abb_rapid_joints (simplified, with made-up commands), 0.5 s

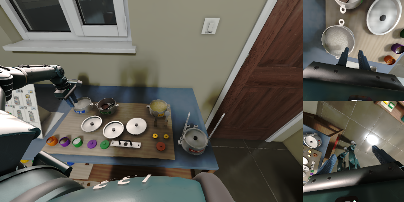R joints 140 92 -110 127 -72 114 -112, 281 -380 380, 0 1 -100, -48 -88 -1, 110. L joints 85 70 -119 45 115 -66 -99, 404 666 111, 0 -1 -100, -94 -35 0, 29. Torso joints 481. Base. Head 23 43. Camera 106 33 614, 67 29 -68, 39 -92 0
T_ROB_R: MoveAbsJ [140.2,92.0,-110.0,127.3,-71.5,114.3,-111.6], v10, fine, tool0;
T_ROB_R: g_MoveTo 110.0;
T_ROB_L: MoveAbsJ [85.1,69.6,-119.4,44.7,114.7,-65.7,-99.4], v10, fine, tool0;
T_ROB_L: g_MoveTo 29.3;
Set_torso [480.9];
Set_base [0.0,0.0,0.0];
Set_head [23.0,42.9];

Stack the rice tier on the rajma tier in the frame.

T_ROB_L: MoveAbsJ [82.4,68.6,-118.7,43.2,116.1,-64.2,-100.3], v30, fine, tool0;
Set_head [22.8,42.9];
